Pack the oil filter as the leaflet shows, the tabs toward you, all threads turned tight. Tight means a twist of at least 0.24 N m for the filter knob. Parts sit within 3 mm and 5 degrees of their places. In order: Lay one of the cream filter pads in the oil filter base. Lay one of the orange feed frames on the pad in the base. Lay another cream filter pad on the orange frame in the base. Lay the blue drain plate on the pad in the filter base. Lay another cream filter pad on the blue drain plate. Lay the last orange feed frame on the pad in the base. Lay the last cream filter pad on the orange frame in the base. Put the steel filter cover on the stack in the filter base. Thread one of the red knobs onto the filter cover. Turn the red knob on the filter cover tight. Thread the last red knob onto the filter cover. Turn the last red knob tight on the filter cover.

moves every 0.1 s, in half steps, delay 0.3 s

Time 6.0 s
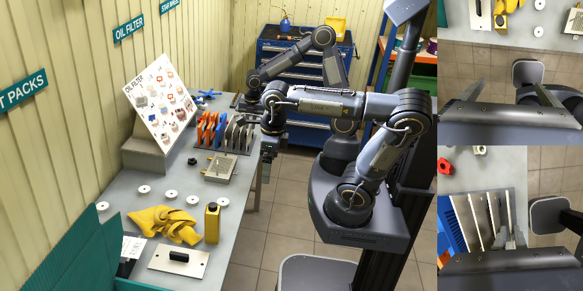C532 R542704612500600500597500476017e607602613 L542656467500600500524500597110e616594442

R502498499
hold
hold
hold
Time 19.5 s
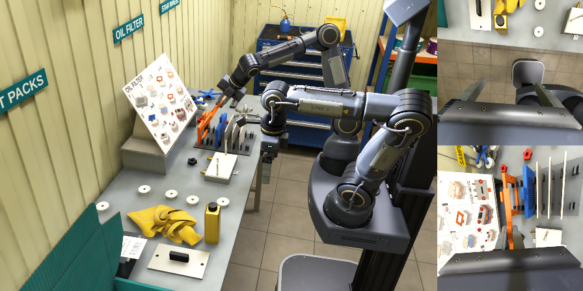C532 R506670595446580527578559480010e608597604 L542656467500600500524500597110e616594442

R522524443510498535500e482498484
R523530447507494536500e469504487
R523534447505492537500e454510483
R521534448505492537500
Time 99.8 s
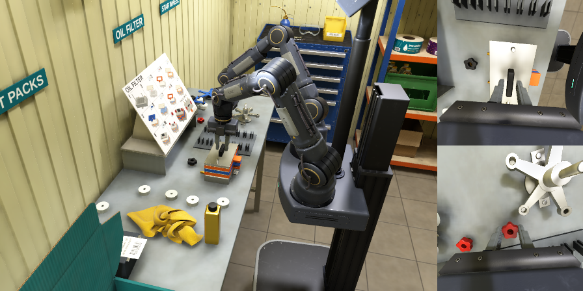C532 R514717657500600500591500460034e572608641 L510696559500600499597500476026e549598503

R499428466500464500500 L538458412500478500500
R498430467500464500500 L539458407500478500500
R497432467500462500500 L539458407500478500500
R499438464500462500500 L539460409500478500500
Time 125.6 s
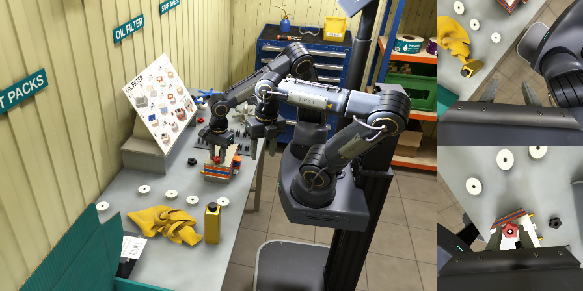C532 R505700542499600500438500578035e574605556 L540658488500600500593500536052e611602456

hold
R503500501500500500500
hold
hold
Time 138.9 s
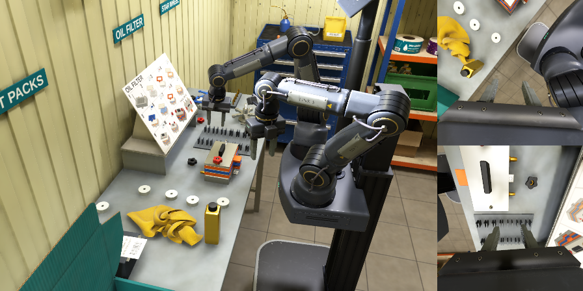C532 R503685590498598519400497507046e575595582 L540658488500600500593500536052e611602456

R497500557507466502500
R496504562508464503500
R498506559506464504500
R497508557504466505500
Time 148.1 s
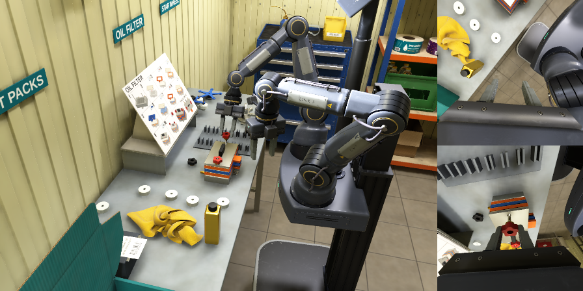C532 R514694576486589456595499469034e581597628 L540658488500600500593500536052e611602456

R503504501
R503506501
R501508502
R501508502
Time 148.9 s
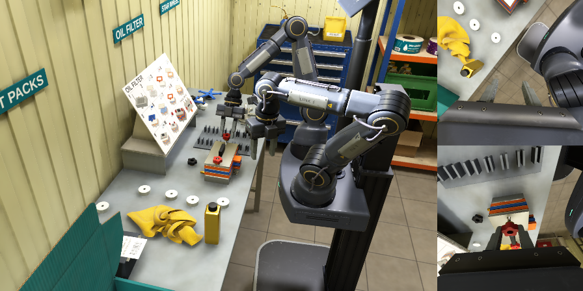C532 R514695577486588455595500469034e580597628 L540658488500600500593501536052e611602456

R503500501
hold
hold
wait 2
R502502499
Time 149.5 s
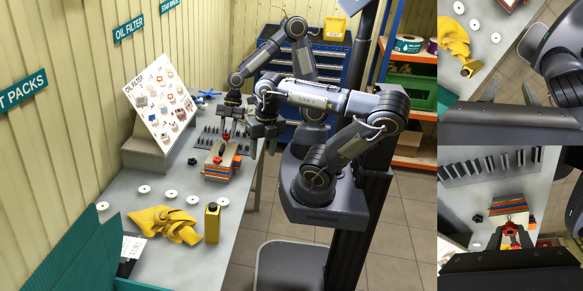C532 R514695577486588455595500469034e580597628 L540658489500600500593501536052e611602456

R502504499
hold
hold
R501504497
R502506499
R500506500
R502506499
R504504499
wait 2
R503504497
hold
R500504496
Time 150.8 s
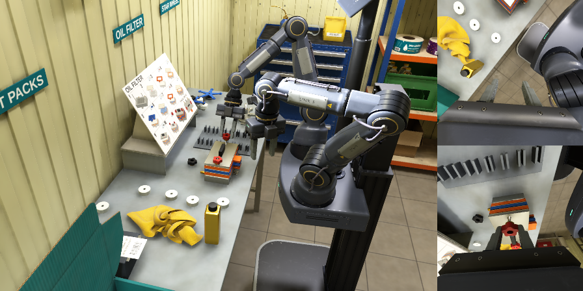C532 R514695577486588455595500469034e581597628 L540658489500600500593500536052e611602456

hold
R499504498
hold
R503500501
R502502499
R501504497
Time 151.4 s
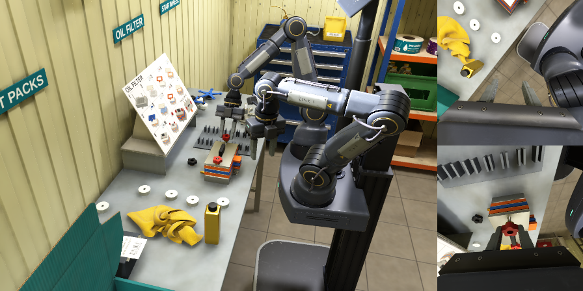C532 R514696576486588455595499469034e580598628 L540658488500600500593500536052e611602456

R501504497
R501504497502500499500
R500504496
R500504496
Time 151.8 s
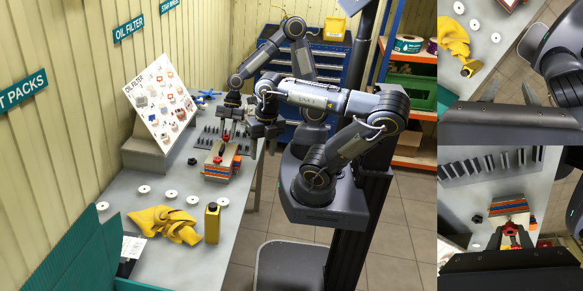C532 R513697576486588456595499469034e579598628 L540658489500600500593500536052e611602456

hold
R501502497500500500500
R501504497
R500504496502500499500
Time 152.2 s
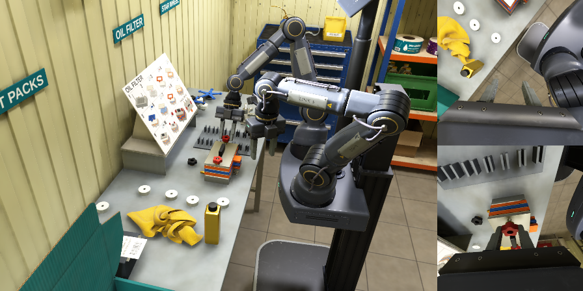C532 R513698576487589457595499469034e578598628 L540658489500600500593501535052e611602456

hold
R501502497
R501502497500500500500
R501502497502500499500
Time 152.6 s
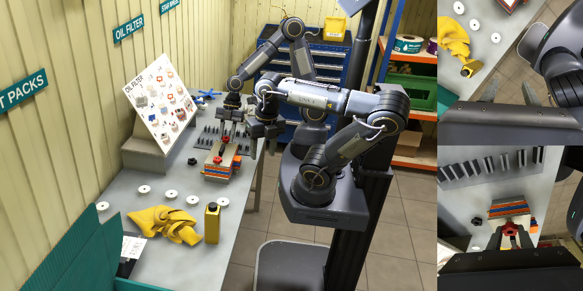C532 R513698576487590458595499469034e577598627 L540658489500600500593500536052e611602456

R501502497
R501502497
R500502496501500502500
hold
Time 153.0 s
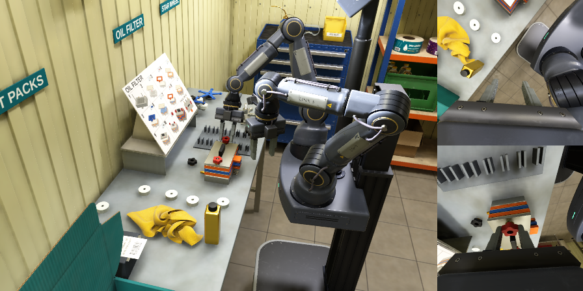C532 R514699576488590459595499469034e577598627 L540658489500600500593500536052e611602456

R500504496502500499500
R501506497
hold
R501504497
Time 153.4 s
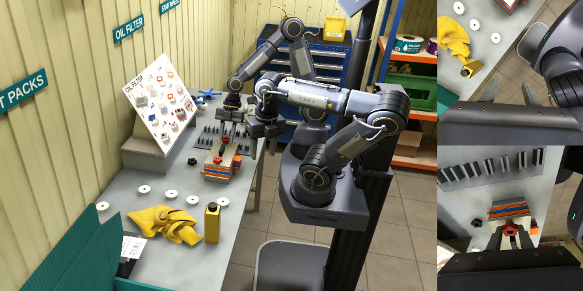C532 R514699576487591459595499469034e577598627 L540658489500600500593501536052e611602456

hold
hold
R502498499
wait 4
R502500499500500500510
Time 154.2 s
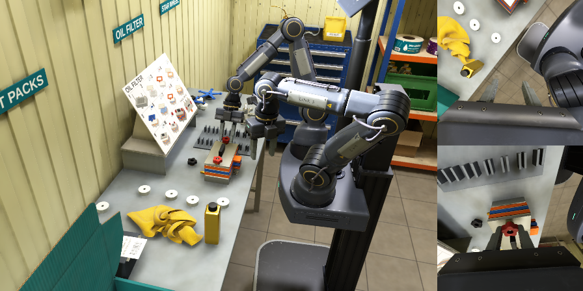C532 R514699576488591460595499469034e577598627 L540658489500600500593500536052e611602456

hold
hold
hold
R501498502
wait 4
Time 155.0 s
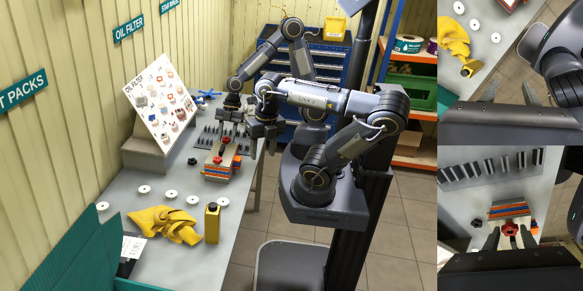C532 R513699576488591460595499469044e577598627 L540658488500600500593500536052e611602456

R503500501510496498500
R503500501520490496500
R504500500528486495500
R503500503532484494500
R503500503532484494500
R501500504532486494500
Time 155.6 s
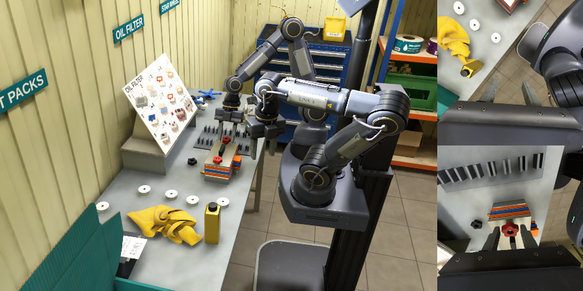C532 R514700577491595469596500474044e575597623 L540658488500600500593500536052e611602456

R501498504530486495500
R503498501525482497500
R503500501514452499500
R503500501504416499500
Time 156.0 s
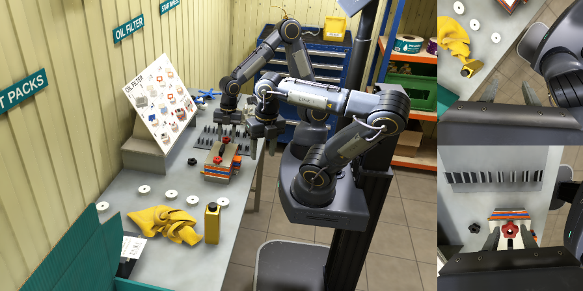C532 R514700577498600492599501485044e570597615 L540658488500600500593500536052e611602456

R501498502500402500500
R503498501500398500500
R504500500500398500500
R503500501500398500500
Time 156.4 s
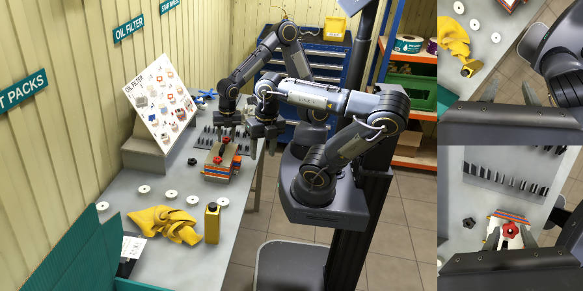C532 R514700577500600500595500530044e567599616 L540658488500600500593500536052e611602456

R501498502500400500500
R502498499500408500500
R502500499500442500500
hold
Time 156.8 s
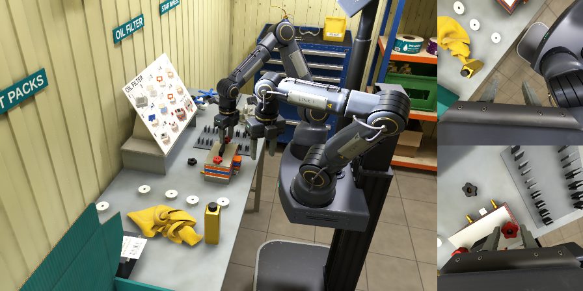C532 R514700578500600501538499592044e566601621 L540658488500600500593500536052e611602456

R503498501500498500500
R503498501498500501480
hold
R502498499500500500500
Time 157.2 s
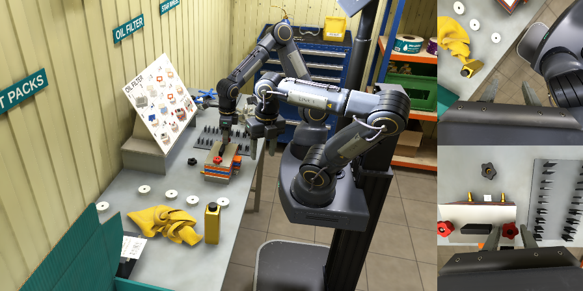C532 R514700577500600501513499599044e565602622 L540658488500600500593500536052e611602456

R502498499
hold
hold
hold
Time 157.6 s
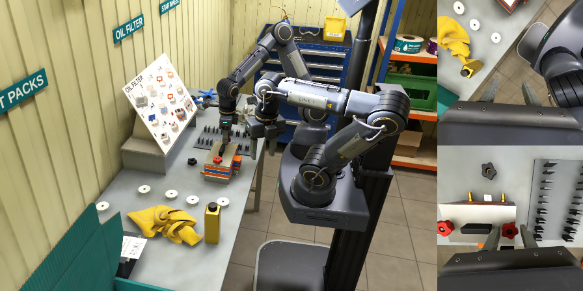C532 R514700577500600500513500599037e565602622 L540658488500600500593500536052e611602456

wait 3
R503500503
hold
hold
R503502503500544500500
R503502503500590500500
R503502503500606500500
R503502503498608501500
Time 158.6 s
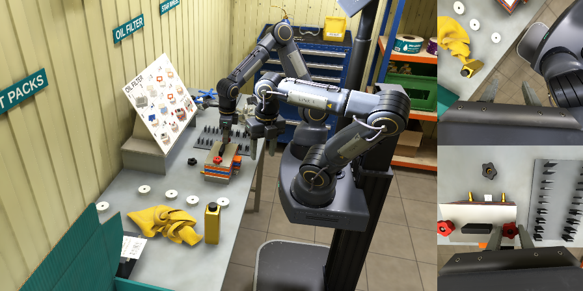C532 R514700577500600500517500599035e565601621 L540658488500600500593500536052e611602456

R501502504498606501500
R501502502500608500500
R501502502500608500500
R501502502500606500500
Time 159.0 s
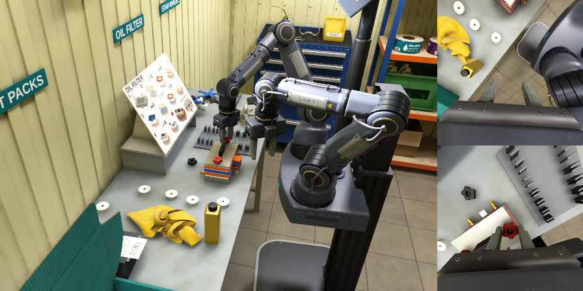C532 R514700577500600500581500558035e567599617 L540658488500600500593500536052e611602456

R501502504500608500500e510488470
R501502504498608501500
R501502504500606500500
R500502504500610500500
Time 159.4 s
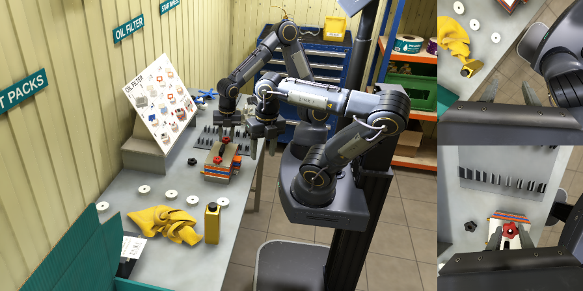C532 R514700577500600500598500481035e569597612 L540658488500600500593500536052e611602456

R500502504500608500500
R500502504500608500500
R500502504500608500500
R500502504498608501500
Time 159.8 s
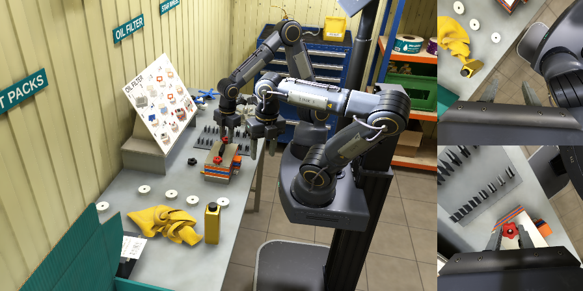C532 R514700577500600500555500417035e571595606 L540658488500600500593500536052e611602456

R500502504498608501500
R500502504500610500500
R502502506501608502500
R502502506501608502500
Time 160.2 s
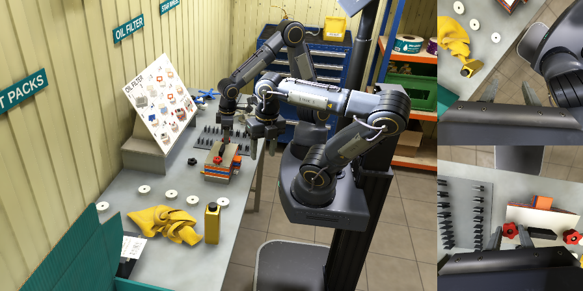C532 R514700577499600500478500402035e573594601 L540658488500600500593500536052e611602456

R502502506500606500500
R502502506500608500500
R502502506500608500500
R502502506500608500500e509502451
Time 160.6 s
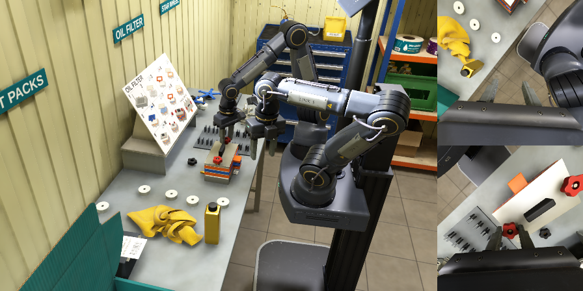C532 R514700577499600500410500457035e574593594 L540658488500600500593500536052e611602456

R502502506500606500500
R502502506500608500500
R504502505500610500500
R504502505500606500500
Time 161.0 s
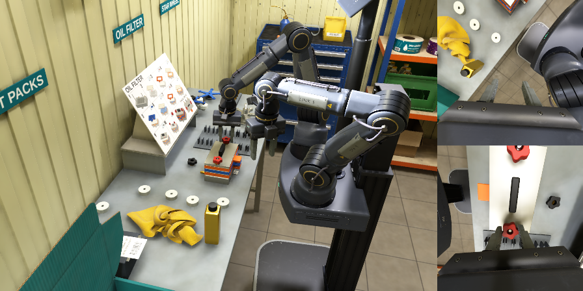C532 R514700577500600500406500535034e576594584 L540658488500600500593500536052e611602456

R503502503500608500500
R503502503500602500510e505522431
R503502503500564500509
R503502503500522500500
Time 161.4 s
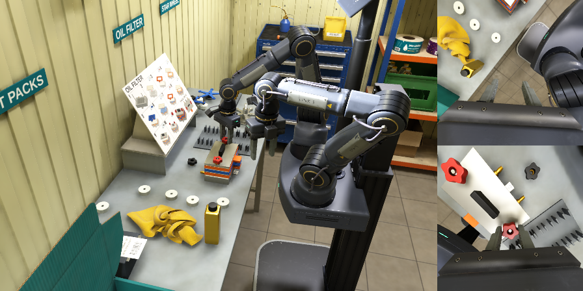C532 R514700577500600500460499592034e578596574 L540658488500600500593500536052e611602456

hold
hold
hold
hold
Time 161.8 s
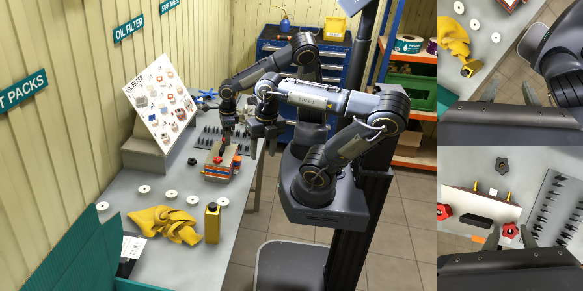C532 R514700578500600500488500599044e578598568 L540658488500600500593500535052e611602456

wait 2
R501498502500454500500
R501498502500408500500
R501498502500392500500
R503500501500392500500
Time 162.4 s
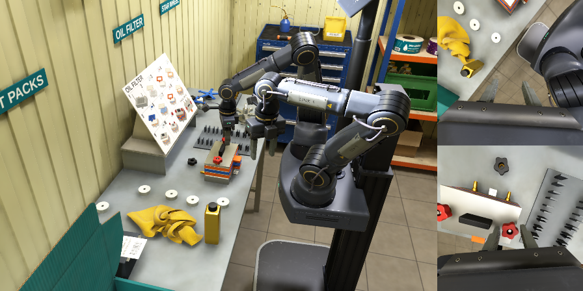C532 R514700578500600501474499597043e578597569 L540658488500600500593500536052e611602456

R503500501500392500500
R503498501500390500500
R501498502500390500500
R501498502500392500500
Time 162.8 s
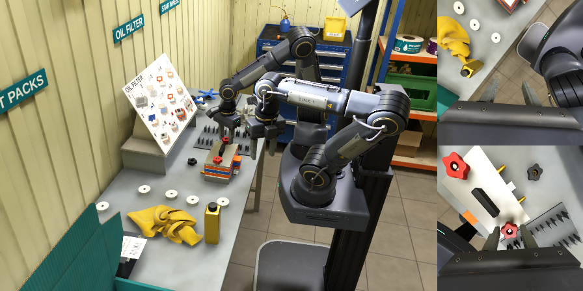C532 R514700578500600501411500546043e577594581 L540658488500600500593500536052e611602456

R502498499500392500500
R502498499500392500500
R503498501500392500500
R503500501500392500500
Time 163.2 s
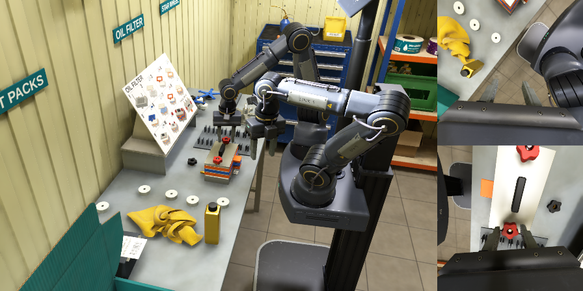C532 R514700578499600501406500465043e575594591 L540658488500600500593500536052e611602456

R503500501500390500500
R503498501500392500500
R503498501500394500500
R501498502500390500500
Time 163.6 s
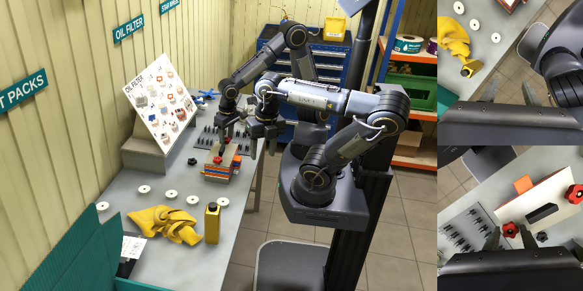C532 R514700577499600500454500411043e573594599 L540658488500600500593500536052e611602456

R500498500500392500500e493504520
R502500499501392502500
R502500499501390502500
R503498501502390499500
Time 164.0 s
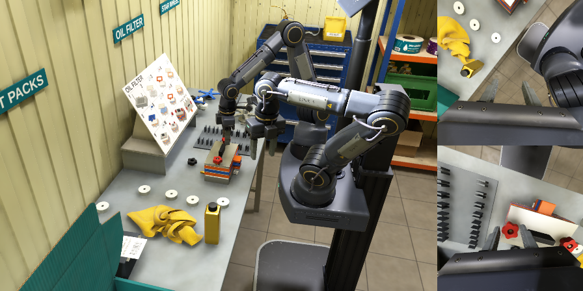C532 R514700578500600500543500410043e571595605 L540658488500600500593500536052e611602456

R503498501502392499500
R503500501500392500500
R503500501500390500500
R503498501500390500500
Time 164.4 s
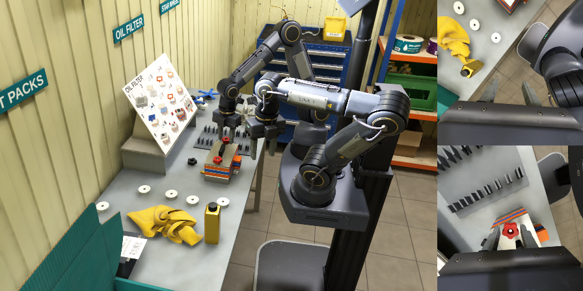C532 R514700577500600500596500471043e569597610 L540658488500600500593500536052e611602456

R500498500501390502500
R500498500501392502500
R503500501500388500500
R503500501500388500500
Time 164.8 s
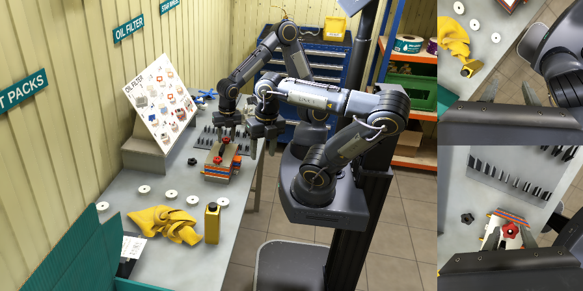C532 R514700577500600500591500542043e567599616 L540658488500600500593500536052e611602456

R503498501500390500500
R502498499500398500500
R502498499500436500500
R501500502501478502500
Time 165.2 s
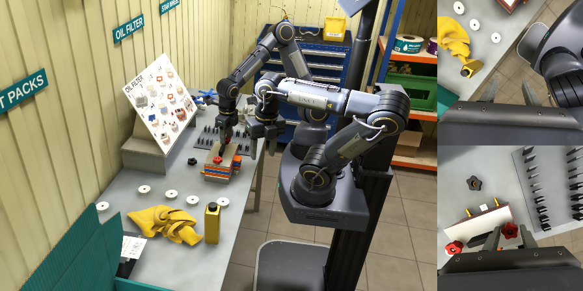C532 R514700577500600500530500595043e565601621 L540658488500600500593500536052e611602456

R503500501
R503498501500502500481
hold
R502500499500500500500
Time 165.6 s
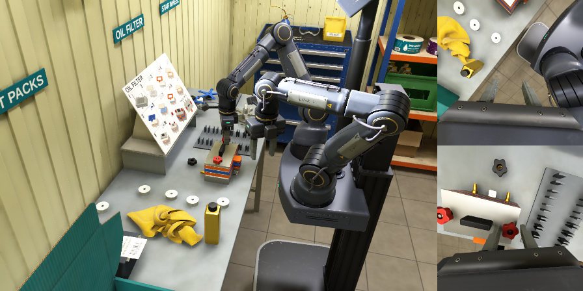C532 R513700578499600500491500600043e565602623 L540658488500600500593500536052e611602456

R502500499
hold
hold
hold
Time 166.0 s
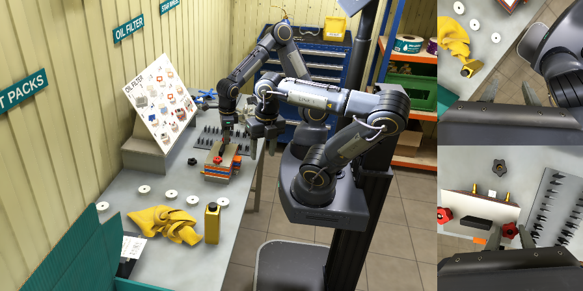C532 R514700577500600500491500600035e565602623 L540658488500600500593500536052e611602456

hold
R503500501500546500500
R503500501500594500500
R503500501500608500500
R503500501498610501500e512486471
R503500501498608501500
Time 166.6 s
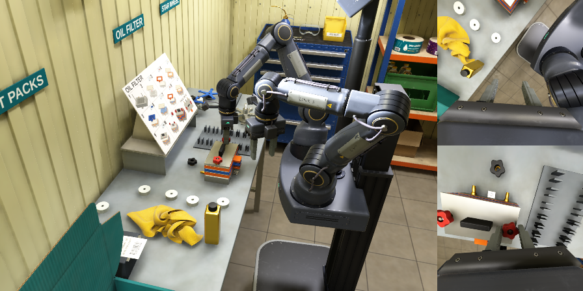C532 R514700577500600500516500599035e565601621 L540658488500600500593500536052e611602456

R501500502498610501500
R501500502498610501500
R501500502498610501500
R501500502500612500500
